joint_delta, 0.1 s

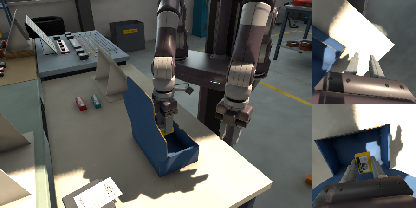R joints -27 38 18 75 0 49 54, 480 23 935, -2 -1 -100, 46 89 -2, 41. L joints 8 36 -8 122 0 30 -8, 420 236 939, -1 -1 -100, 0 100 -1, 32. Torso joints 707. Base. Camera 996 377 1404, -68 -52 -52, -59 81 -3

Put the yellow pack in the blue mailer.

R486575486432499498515492 L500499500501501500500500 B500500500
